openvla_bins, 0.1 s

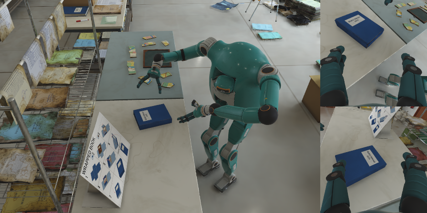R -71 -119 1861, -26 90 -34, -96 -27 1, 126, tips 0 -75 146, 12 74 147, -12 74 146. L 165 36 1735, -59 8 80, 59 -64 50, 126, tips 0 75 146, 12 -74 147, -12 -75 147. Base. Camera 1277, -1 -77 -64

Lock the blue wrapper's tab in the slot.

done
